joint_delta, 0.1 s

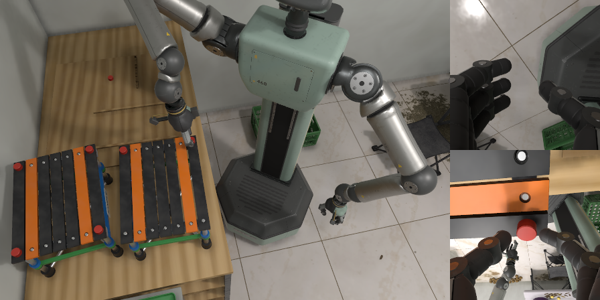R joints -25 136 35 136 -49 33 -43, 373 -205 1087, -6 16 -98, -81 -59 -5, 30, tips 0 -24 144, 23 85 142, 0 23 146, -23 86 142. L joints 40 55 -132 95 -4 -31 -155, 154 355 534, 0 0 -100, 0 -100 0, 30, tips 0 25 145, 23 -23 146, 0 -23 146, -23 -23 146. Torso joints 756. Base. Camera 919 194 2050, -48 -24 -84, -44 90 0

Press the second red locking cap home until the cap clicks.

R527488498511489518499502t500499500i500512492m500500500r500512491 L500500500500500499500499t500500499i500500500m500500500r500500500 B500500500
